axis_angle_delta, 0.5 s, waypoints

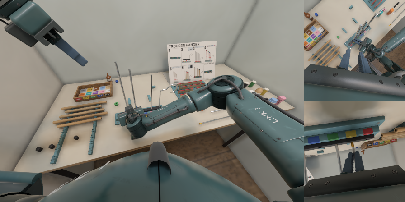R 452 149 863, 77 41 -49, -47 88 0, 7. L 385 224 1166, 33 -28 -90, -64 -77 0, 24. Base. Head 3 46. Camera 110 4 1288, 70 3 -72, 5 -100 0

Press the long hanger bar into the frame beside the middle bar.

right position: 0.0 0.0 -1.9; gripper: 0.0
left position: 0.0 0.0 0.0
base: 0.0 0.0 0.0
head: 0.2 -0.1
